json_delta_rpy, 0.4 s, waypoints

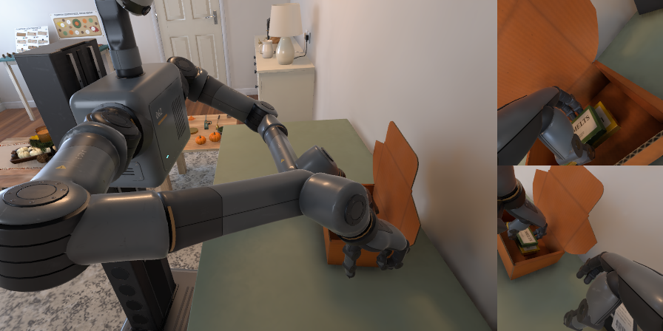R 582 -291 936, 0 0 -100, 91 42 0, 62, tips 17 7 124, 27 86 125, 6 86 125, -13 40 66. L 606 -58 832, 4 17 -99, -100 1 -4, 53, tips 15 -9 123, 26 -78 125, 6 -78 125, -14 -43 56. Base. Camera 427 -690 1406, -13 84 -53, 99 11 -6

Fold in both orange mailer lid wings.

{"right": {"position": {"x": -0.1, "y": 0.0, "z": 0.3}, "thumb": {"thumb_x": 0.5, "thumb_y": -0.2, "thumb_z": -0.1}, "index": {"index_x": 0.2, "index_y": 0.1, "index_z": 0.0}, "middle": {"middle_x": 0.0, "middle_y": 0.1, "middle_z": 0.0}, "ring": {"ring_x": -0.2, "ring_y": -0.2, "ring_z": -0.7}}, "left": {"position": {"x": 0.2, "y": -0.1, "z": 0.0}, "grip": 0.73, "thumb": {"thumb_x": 1.4, "thumb_y": 6.1, "thumb_z": 0.0}, "index": {"index_x": 1.0, "index_y": -11.3, "index_z": 0.0}, "middle": {"middle_x": 0.0, "middle_y": -11.8, "middle_z": 0.0}, "ring": {"ring_x": 0.2, "ring_y": 2.0, "ring_z": 8.1}}}
